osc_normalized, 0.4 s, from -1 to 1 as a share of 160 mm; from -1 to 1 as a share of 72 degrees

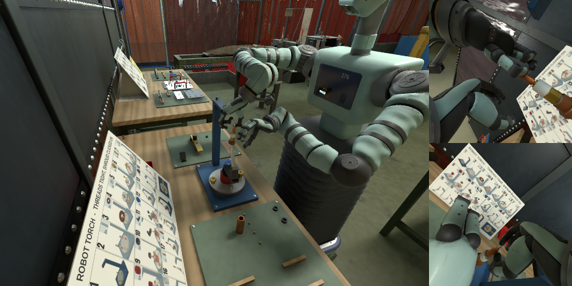R 527 11 286, 1 -1 -100, 99 -15 2, 9, tips 13 24 90, 15 55 92, 5 37 62. L 515 97 283, 75 37 -55, -49 -24 -84, 35, tips 13 -16 105, 20 -63 105, 5 -63 105. Base. Camera 781 569 624, -28 -79 -55, -95 32 1

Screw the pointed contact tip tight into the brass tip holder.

[0.000, 0.002, 0.000, 0.000, 0.000, 0.000, 0.70, 0.009, 0.002, 0.004, 0.000, 0.000, 0.000, 0.000, 0.000, 0.000, -0.001, 0.003, 0.000, 0.000, 0.000, 0.000, 0.14, 0.000, 0.000, 0.000, 0.000, 0.000, 0.000, 0.000, 0.000, 0.000, 0.000, 0.000, 0.000]
